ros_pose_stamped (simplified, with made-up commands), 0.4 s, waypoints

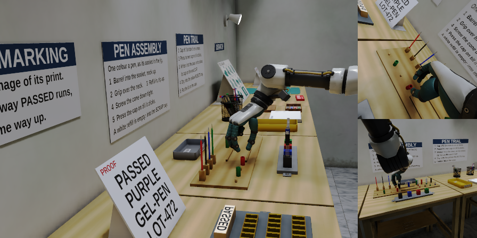R 577 -321 69, 4 3 -100, 84 54 5, 22, tips 15 28 124, 24 66 126, 6 65 125, -10 40 66, -22 39 59. Base. Camera 381 800 394, 33 -92 -20, -94 -33 -5
pose: {position: {x: 0.5767, y: -0.3212, z: 0.0690}, orientation: {x: 0.477, y: 0.878, z: 0.024, w: 0.012}}
gripper: {position: 0.0222}
thumb: {thumb_x: 0.0151, thumb_y: 0.0284, thumb_z: 0.1243}
index: {index_x: 0.0239, index_y: 0.0657, index_z: 0.1256}
middle: {middle_x: 0.0058, middle_y: 0.0655, middle_z: 0.1255}
ring: {ring_x: -0.0096, ring_y: 0.0401, ring_z: 0.0660}
little: {little_x: -0.0215, little_y: 0.0393, little_z: 0.0592}
base: {forward: 0.0000, left: 0.0000, turn_left: 0.000}

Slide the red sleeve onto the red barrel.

pose: {position: {x: 0.5766, y: -0.3218, z: 0.0338}, orientation: {x: 0.481, y: 0.876, z: 0.024, w: 0.015}}
gripper: {position: 0.0224}
thumb: {thumb_x: 0.0154, thumb_y: 0.0279, thumb_z: 0.1243}
index: {index_x: 0.0237, index_y: 0.0659, index_z: 0.1256}
middle: {middle_x: 0.0059, middle_y: 0.0657, middle_z: 0.1255}
ring: {ring_x: -0.0096, ring_y: 0.0401, ring_z: 0.0661}
little: {little_x: -0.0214, little_y: 0.0393, little_z: 0.0593}
base: {forward: -0.0001, left: -0.0002, turn_left: 0.000}
